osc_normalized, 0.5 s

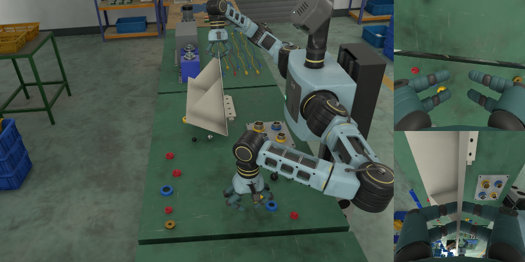R 361 -298 309, -1 29 -96, -100 -3 0, 0, tips 19 -5 107, 19 8 107, -19 5 107, -19 -7 107. L 324 388 133, -1 0 -100, 99 13 -1, 26, tips 19 21 109, 19 -21 109, -19 -21 109, -19 21 109. Base. Camera 435 1103 889, 3 -83 -56, -100 1 -6

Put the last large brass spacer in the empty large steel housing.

[0.002, 0.000, 0.000, 0.000, 0.000, 0.000, 1.00, 0.000, 0.000, 0.000, 0.000, 0.000, 0.000, 0.000, 0.000, 0.000, 0.000, 0.000, 0.000, 0.594, -0.127, -0.205, 0.001, -0.007, 0.014, 0.54, 0.000, 0.000, 0.000, 0.000, 0.000, 0.000, 0.000, 0.000, 0.000, 0.000, 0.000, 0.000, 0.000, 0.000, 0.000]
